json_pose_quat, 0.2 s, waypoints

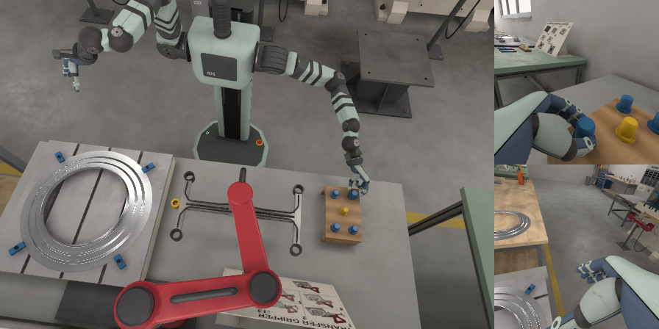R 440 -397 479, 51 -26 -82, -64 -75 -16, 81, tips 13 -10 103, 18 89 104, 3 90 105, -11 90 102. L 468 633 111, 80 -22 -56, -27 -96 0, 21, tips 13 -21 104, 20 -55 105, 5 -55 105, -8 -34 53. Base. Camera 977 260 1201, -45 -6 -89, -20 98 3
{"right": {"position": [0.440, -0.397, 0.479], "rotation": [0.028, 0.887, -0.351, 0.298], "gripper": 0.081, "thumb": [0.013, -0.010, 0.103], "index": [0.018, 0.089, 0.104], "middle": [0.003, 0.090, 0.105], "ring": [-0.011, 0.090, 0.102]}, "left": {"position": [0.468, 0.633, 0.111], "rotation": [0.064, 0.876, -0.121, 0.463], "gripper": 0.021, "thumb": [0.013, -0.021, 0.104], "index": [0.020, -0.055, 0.105], "middle": [0.005, -0.055, 0.105], "ring": [-0.008, -0.034, 0.053]}, "base": [0.000, 0.000, 0.000]}

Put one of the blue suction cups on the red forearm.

{"right": {"rotation": [0.027, 0.887, -0.351, 0.298]}, "left": {"position": [0.468, 0.634, 0.128], "gripper": 0.006, "thumb": [0.013, -0.028, 0.103], "index": [0.019, -0.051, 0.104], "middle": [0.005, -0.052, 0.104], "ring": [-0.008, -0.034, 0.051]}}
